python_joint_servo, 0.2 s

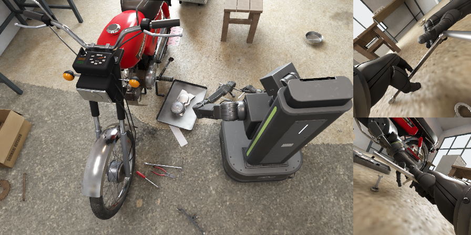R joints 31 30 -73 73 16 18 42, 494 -8 40, 23 64 -73, 61 49 62, 0, tips 53 81 66, 19 37 47, 4 40 53, -11 36 39, -25 38 43. L joints 31 31 -62 84 29 -22 19, 535 57 38, 22 -21 -95, -76 58 -30, 17, tips 12 -18 104, 13 -60 106, 5 -37 62, -8 -34 56, -18 -33 50. Torso joints 38. Base. Camera -515 434 1551, 47 5 -88, -3 -100 -7
right.servo_j([0.538, 0.531, -1.279, 1.275, 0.273, 0.314, 0.726])
right.gripper.move(0.000)
right.move_thumb(0.053, 0.081, 0.066)
right.move_index(0.019, 0.037, 0.047)
right.move_middle(0.004, 0.040, 0.053)
right.move_ring(-0.011, 0.036, 0.039)
right.move_little(-0.025, 0.038, 0.043)
left.servo_j([0.537, 0.541, -1.088, 1.458, 0.499, -0.392, 0.338])
left.gripper.move(0.017)
left.move_thumb(0.012, -0.018, 0.104)
left.move_index(0.013, -0.060, 0.106)
left.move_middle(0.005, -0.037, 0.062)
left.move_ring(-0.008, -0.034, 0.056)
left.move_little(-0.018, -0.033, 0.050)
torso.move(0.038)
base.move(0.000, 0.000, 0.000)

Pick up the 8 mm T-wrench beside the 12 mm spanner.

right.servo_j([0.540, 0.532, -1.280, 1.277, 0.273, 0.310, 0.728])
right.move_thumb(0.054, 0.080, 0.067)
right.move_index(0.019, 0.040, 0.047)
right.move_middle(0.004, 0.042, 0.049)
right.move_ring(-0.011, 0.038, 0.038)
right.move_little(-0.024, 0.039, 0.043)
left.servo_j([0.538, 0.541, -1.088, 1.459, 0.500, -0.392, 0.338])
left.gripper.move(0.010)
left.move_thumb(0.012, -0.024, 0.104)
left.move_index(0.013, -0.054, 0.106)
left.move_ring(-0.009, -0.033, 0.056)
left.move_little(-0.018, -0.033, 0.049)
